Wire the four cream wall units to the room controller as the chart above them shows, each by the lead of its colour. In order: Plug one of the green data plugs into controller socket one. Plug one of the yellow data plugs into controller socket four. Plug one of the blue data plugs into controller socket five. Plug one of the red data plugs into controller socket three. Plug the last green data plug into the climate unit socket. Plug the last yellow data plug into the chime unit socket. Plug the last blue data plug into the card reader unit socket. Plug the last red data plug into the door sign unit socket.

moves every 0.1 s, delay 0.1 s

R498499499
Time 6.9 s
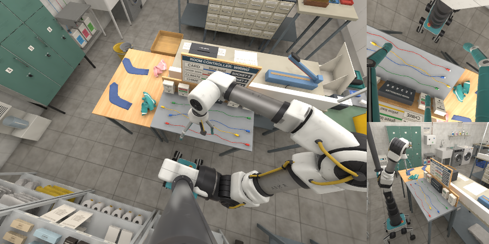C569 R514653304500600500406500534175t500404700i583548700m417548700e588567256 E520569

R498497499
R498492499e506497504
R498484499e508491507
R498476499e509485508
R498470499e508482506
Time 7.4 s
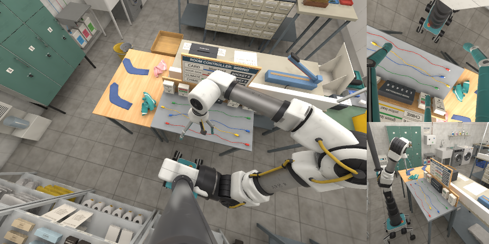C569 R514653304499600500406500534175t500404700i583548700m417548700e589568257 E520569

R498469499e507481505
R499471499e506481505
R499473500e506480505
R499474500e505479505
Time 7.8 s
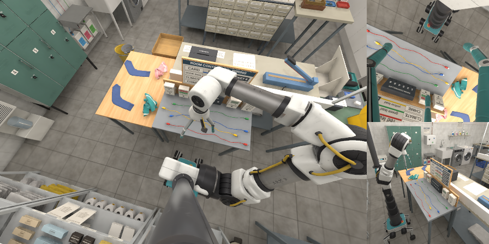C569 R515651306499600500406499534175t500404700i583548700m417548700e592570262 E520569

R498474499e505479505
R498474499e505480505
R498474499e506481505
R498475500e506482506
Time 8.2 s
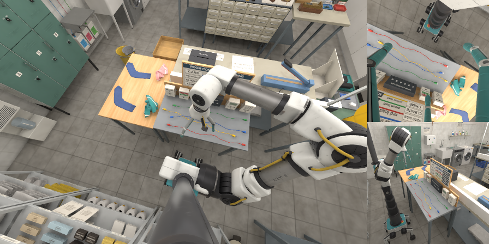C569 R515652307499600500406499534175t500404700i583548700m417548700e593572265 E520569

R498477500e506483507
R498482499e507484509
R498490499e507492509
Re505499506
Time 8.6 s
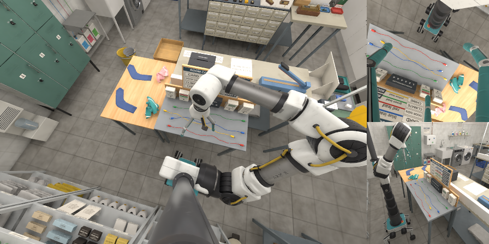C569 R516652308499600500406499534175t500404700i583548700m417548700e595574268 E520569

hold
hold
hold
hold
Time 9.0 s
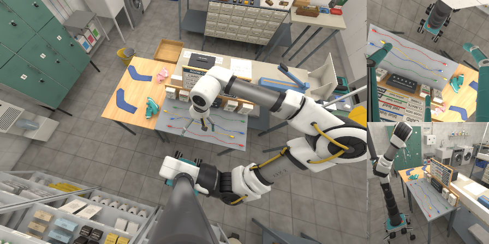C569 R515653308499600500406500534175t500404700i583548700m417548700e595575270 E520569

R498498498506503499500t500502500i498499500m502499500
R498498497511507497500t500508500i493496500m507496500
R497498495515509496500t500512500i490494500m510494500e487475458
R496499494516510496500t500511500i490495500m510495500e475466441
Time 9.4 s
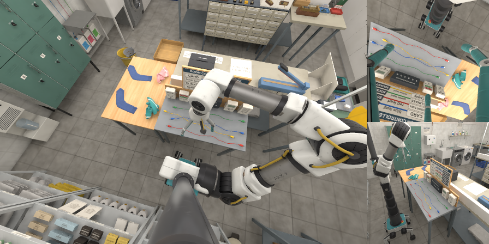C569 R515653308502600508408498539166t500410700i577545700m422545700e595573266 E520569

R496499495516510497500t500511500i491495500m509495500e466465430
R498498497513508498500t500511500i491495500m509495500e470474440
R499498500508504499500t500511500i491494500m509494500
Rt500511500i491494500m509494500
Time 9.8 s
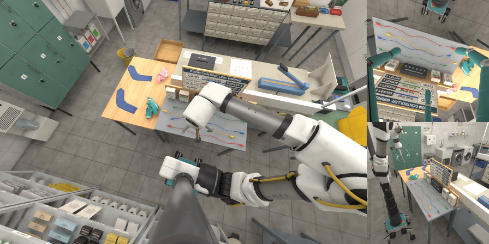C569 R516653309507597525412494548136t500426700i565538700m435538700e584562246 E520569

Rt500511500i491494500m509494500
Rt500511500i490495500m510495500
Rt500511500i490495500m510495500
Rt500511500i490495500m510495500
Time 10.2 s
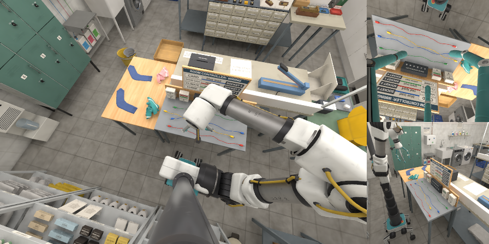C569 R516653309507596526412494548103t500443700i551529700m449529700e582561242 E520569

Rt500511500i490494500m510494500
Rt500512500i490494500m510494500
Rt500512500i490494500m510494500
R497498499t500512500i490494500m510494500
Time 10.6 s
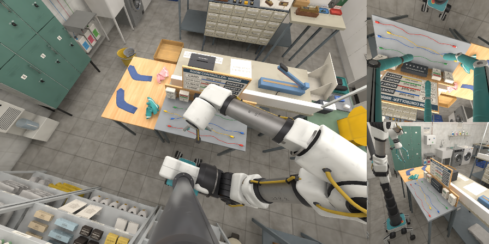C569 R516653309507596526412494548073t500459700i538522700m462522700e582561242 E520569

Rt500512500i489494500m511494500
Rt500513500i489494500m511494500
R497499499t500511500i489494500m511494500
Rt500506500i495497500m505497500
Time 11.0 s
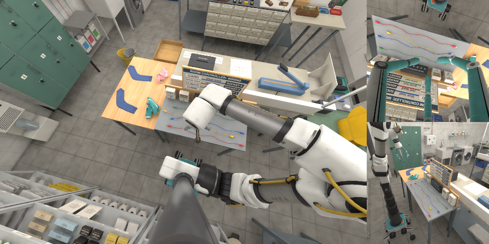C569 R516653309507596526412494548044t500474700i525515700m475515700e582561243 E520569

Rt500503500i495497500m505497500
Rt500507498i492495498m508495498
Rt500502499i497498499m503498499 B503503502
Rt500498500i501500500m499500500 B512511508
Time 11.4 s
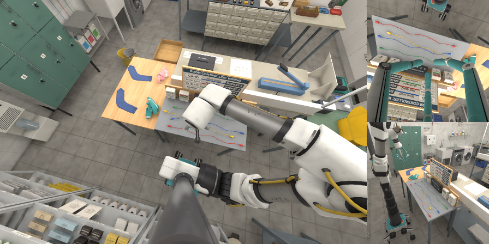C569 R515653309507596526412493548024t500482698i516509699m484509699e582561243 E520569

B524521515
B533530520
B537534523
B536533523
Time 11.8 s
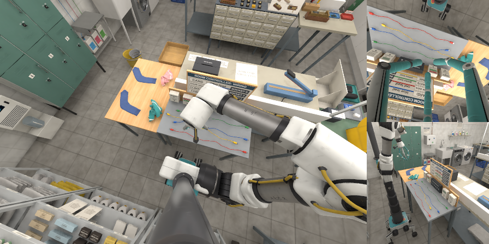C568 R512653310507596526412493548030t500478699i519511699m481511699e577560242 E520569

B530527519
B520517512
hold
hold
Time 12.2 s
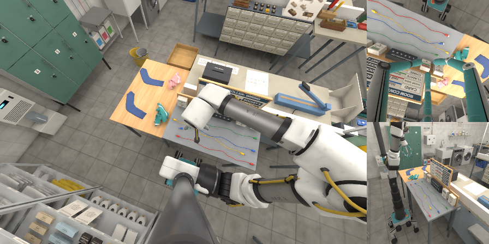C569 R517653308508596525412495548031t500478699i519511699m481511699e585560239 E520569

hold
hold
hold
hold
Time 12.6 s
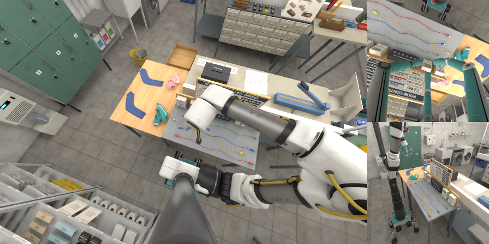C569 R516653309507596526413493548031t500478699i519511699m481511699e582561242 E520569

hold
hold
hold
hold
